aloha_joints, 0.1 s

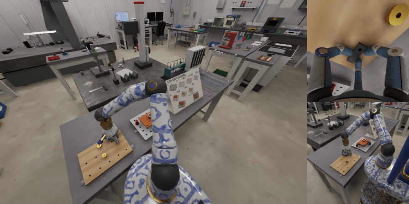R joints 39 49 69 118 -57 57 56, 447 98 14, -1 1 -100, 100 8 -1, 26, tips 0 -22 131, 20 12 130, -15 10 131. Torso joints 526. Base. Camera 5 100 686, 57 -45 -68, -62 -79 0
[0.672, 0.860, 1.203, 2.057, -0.991, 0.988, 0.982, 0.18, 0.000, -0.022, 0.131, 0.020, 0.012, 0.130, -0.015, 0.010, 0.131, 0.526, 0.000, 0.000, 0.000]

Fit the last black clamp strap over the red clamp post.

[0.676, 0.855, 1.209, 2.056, -0.985, 0.992, 0.979, 0.16, 0.000, -0.019, 0.131, 0.020, 0.011, 0.130, -0.013, 0.007, 0.130, 0.526, 0.000, 0.000, 0.000]
